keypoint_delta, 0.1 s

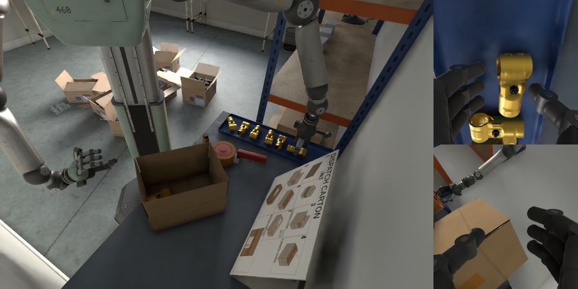R -372 629 519, 88 -46 9, -37 -81 -46, 50, tips 0 -34 145, 23 33 146, 0 33 147, -23 33 147. L 399 735 707, -1 100 0, -52 -1 -85, 52, tips 0 37 146, 23 -33 147, 0 -33 147, -23 -33 147. Base. Camera 776, 3 72 70, 100 -4 0

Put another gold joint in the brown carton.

R500500500501504502498496498t500500500i500500500m500501500r500500500 L495507492503501504498500497t500498500i500500500m500500500r500500500 B500500500
